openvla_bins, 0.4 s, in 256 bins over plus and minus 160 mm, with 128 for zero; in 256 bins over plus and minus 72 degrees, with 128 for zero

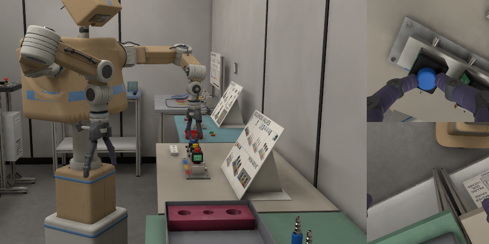R -263 144 1427, -1 98 18, 43 -16 89, 126, tips 0 -74 146, 0 74 147. L 48 80 2045, -1 98 18, 56 15 -82, 16, tips 0 16 145, 0 -17 145. Base. Camera 1426, 1 -98 -19

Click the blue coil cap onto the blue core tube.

128 128 128 128 128 128 255 128 128 128 128 128 128 128 125 128 128 128 128 3 128 140 136 128 113 142 128 128 128
